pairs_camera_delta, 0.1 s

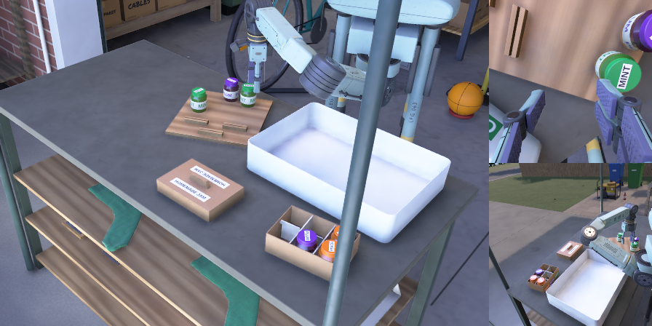R 37 -262 1790, -2 82 58, -7 -58 81, 57. Base. Camera 957, 3 -81 -58

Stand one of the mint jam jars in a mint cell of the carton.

position x=-15 y=-25 z=+41 rotation rx=+0.3 ry=-0.1 rz=+0.3 | base forward=+0 left=+0 turn_left=+0.0
